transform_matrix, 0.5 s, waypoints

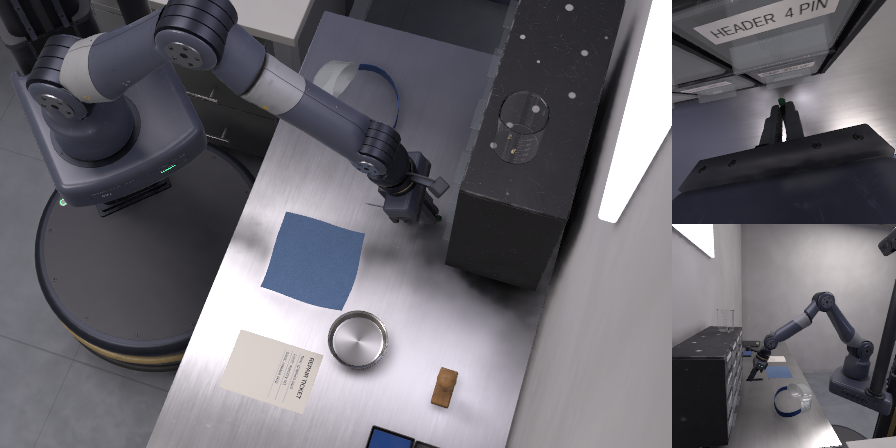R 489 458 38, 29 34 -89, 77 -64 0, 8. Camera 1061 46 1589, -37 15 -92, 44 90 -3
matrix: 0.573 0.767 0.288 0.489 0.688 -0.641 0.341 0.458 0.446 0.003 -0.895 0.038; gripper: 0.008

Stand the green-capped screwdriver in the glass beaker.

matrix: 0.459 0.754 0.470 0.468 0.527 -0.657 0.540 0.443 0.716 0.000 -0.698 0.211; gripper: 0.000
